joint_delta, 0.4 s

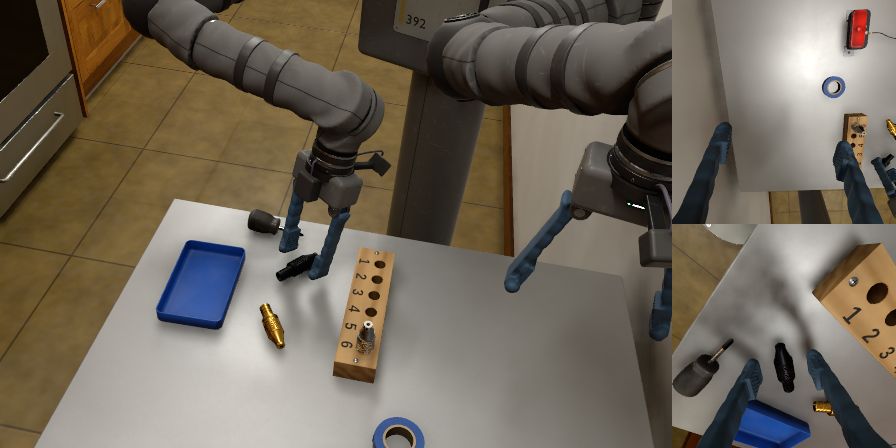R joints 84 22 -98 113 -147 107 -101, 467 -42 28, 24 -9 -97, 34 94 0, 56. L joints 92 -23 63 77 24 161 62, 589 340 281, 0 0 -100, 11 -99 0, 124. Camera 1099 304 759, -67 -31 -68, -48 88 7

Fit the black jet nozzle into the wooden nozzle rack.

R494500495493496492501460
